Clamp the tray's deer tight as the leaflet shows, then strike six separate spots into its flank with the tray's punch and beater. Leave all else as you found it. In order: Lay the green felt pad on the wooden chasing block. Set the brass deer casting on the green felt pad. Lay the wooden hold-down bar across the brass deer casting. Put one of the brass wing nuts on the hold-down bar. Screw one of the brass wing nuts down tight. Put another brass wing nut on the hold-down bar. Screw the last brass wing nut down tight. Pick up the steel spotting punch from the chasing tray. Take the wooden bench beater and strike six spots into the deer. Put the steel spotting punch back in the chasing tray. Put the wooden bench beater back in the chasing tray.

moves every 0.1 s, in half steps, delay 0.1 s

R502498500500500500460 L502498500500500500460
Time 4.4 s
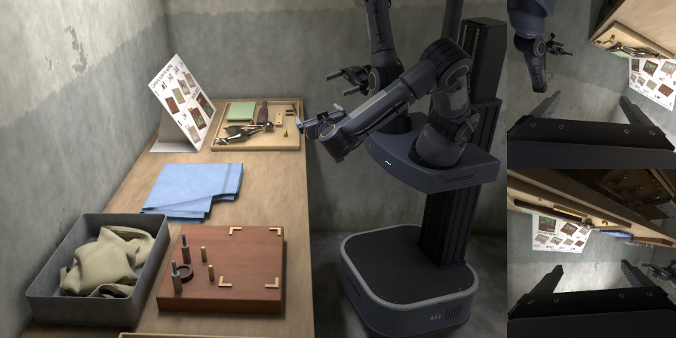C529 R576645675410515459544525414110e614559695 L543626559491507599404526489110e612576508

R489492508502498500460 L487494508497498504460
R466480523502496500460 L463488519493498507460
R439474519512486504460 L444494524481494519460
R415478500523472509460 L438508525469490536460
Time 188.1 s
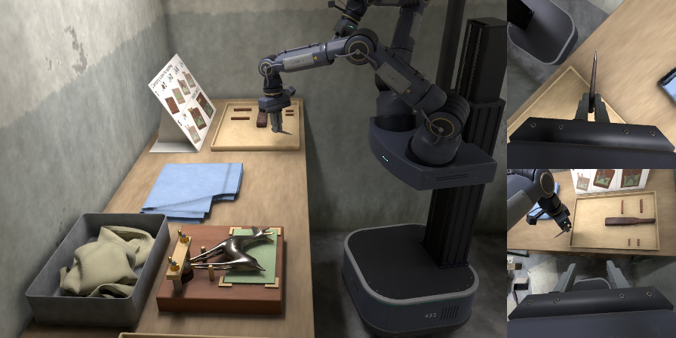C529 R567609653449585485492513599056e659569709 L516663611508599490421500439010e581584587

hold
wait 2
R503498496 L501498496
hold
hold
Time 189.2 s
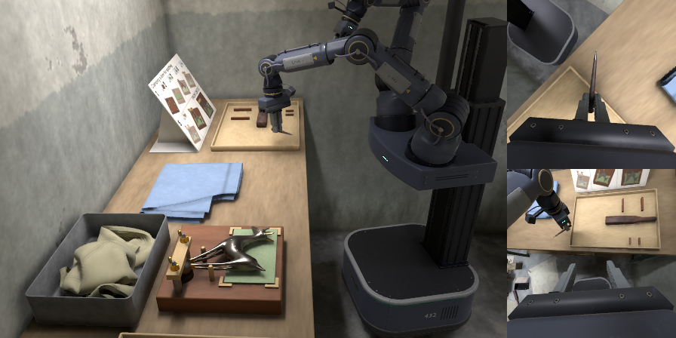C529 R567609654450585485494514599056e660569709 L516663613508599490420500440010e580584589

B504490457
B505487445
B505486436
B506484429
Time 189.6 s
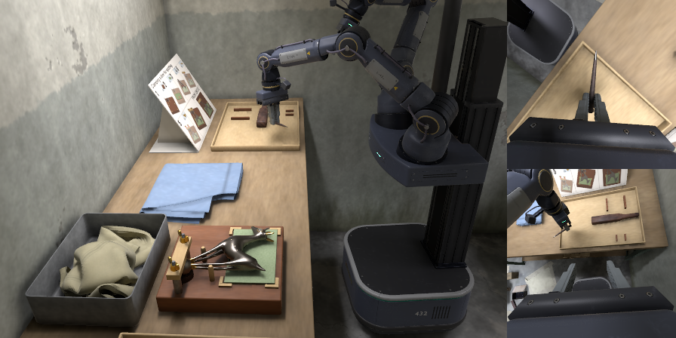C529 R571609670448585492508514599056e673569711 L514663637506599489412500452010e574584606

B506483425
B506483425
B506482424
B506483429
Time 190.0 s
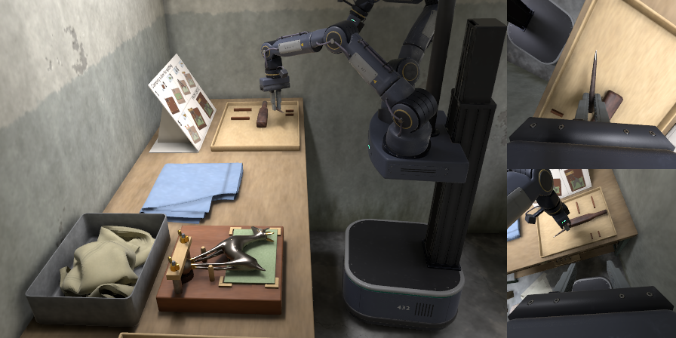C529 R583609694448585504530514595056e691569712 L520663674504599487404500473010e571584631

B505485435
B505487442
B504490453
B503492465
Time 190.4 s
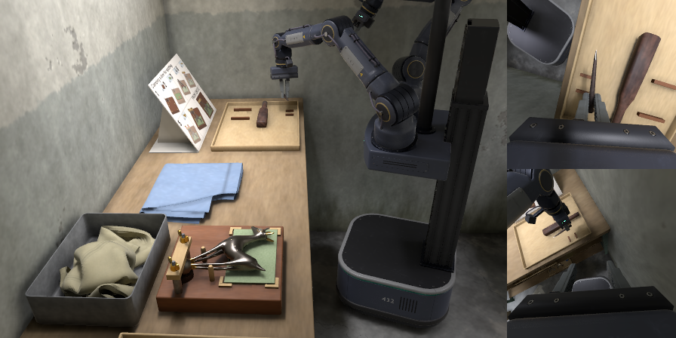C529 R596609712449585514547514587056e704569709 L530663704501599487400500492010e572584650

B502495478
B501498490
hold
hold
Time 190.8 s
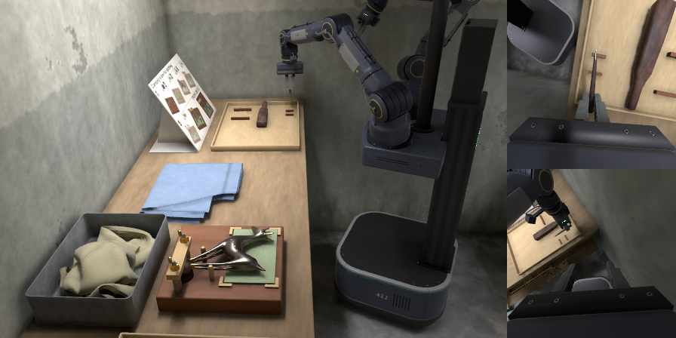C529 R601609716450585516552514585056e707569708 L535663712500599487400500497010e573584655

L502498498
hold
hold
hold
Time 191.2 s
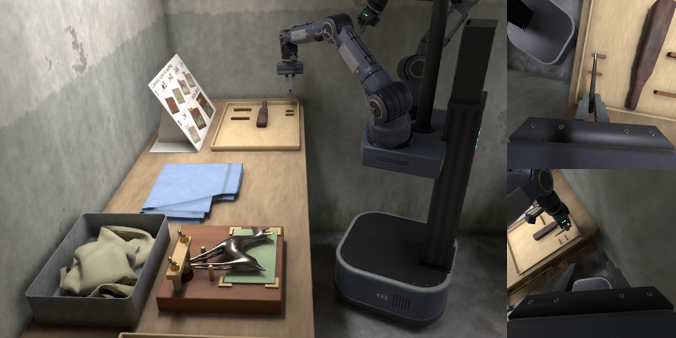C529 R601609716450585516551514585056e707569708 L535663712500599487400500497010e573584655

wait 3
L502520500
L504542501
L504554501
L502550498
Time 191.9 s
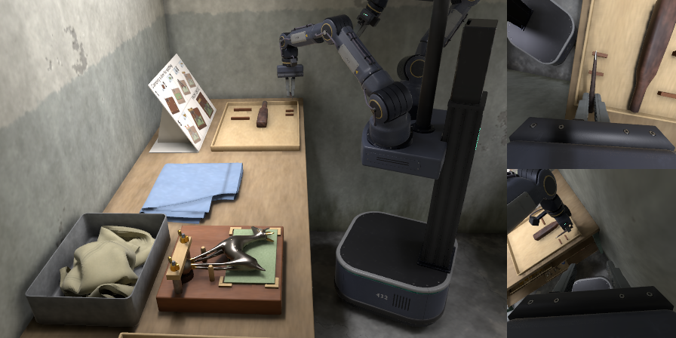C529 R601609716450585516551514585056e707569708 L535669712500599487400500497010e573587657

L500544498
L500534498
L500524498
L500514498
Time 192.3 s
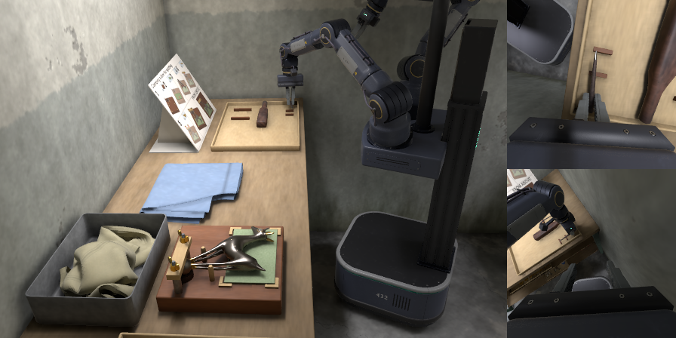C529 R601609716450585516551514585056e707569708 L535678713500599487400500497010e572590658

L502506498
hold
hold
L500500498500500500510
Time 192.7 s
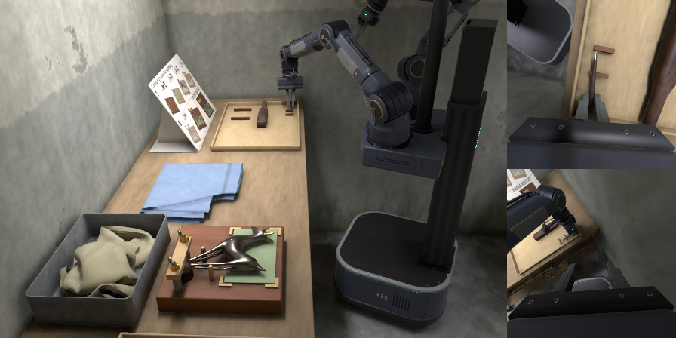C529 R601609716450585516551514585056e707569708 L535680713500599487400500497010e572590658

hold
hold
hold
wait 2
L500482498
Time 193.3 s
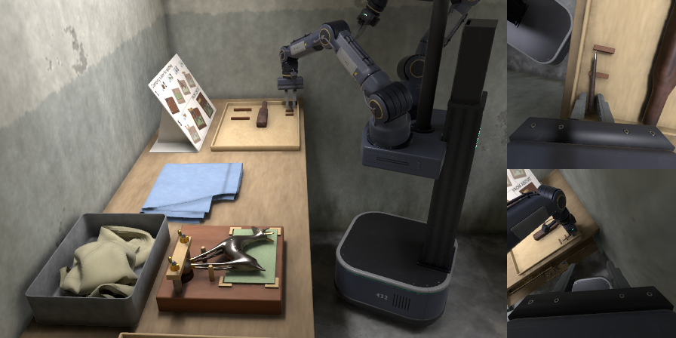C529 R601609716450585516551514585056e707569708 L535680713500599487400500497020e572590659

L500454498
L503426494506502503500
L505404491519502511500
L511398481530502516500
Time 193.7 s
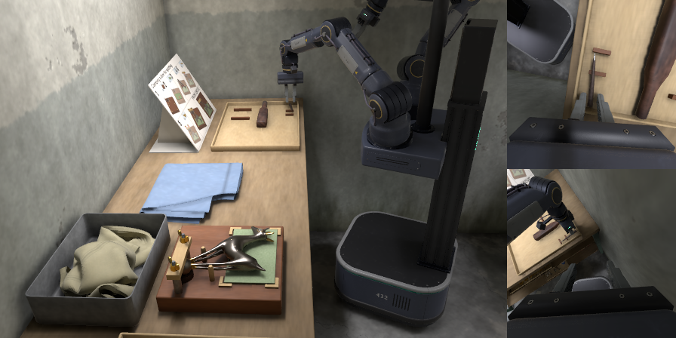C529 R601609717450585516551514585056e707569708 L535666712497600493400497498020e575581653

L520398473539502522500
L528406460545502525500
L536414447545504525500
L541430437541504522500
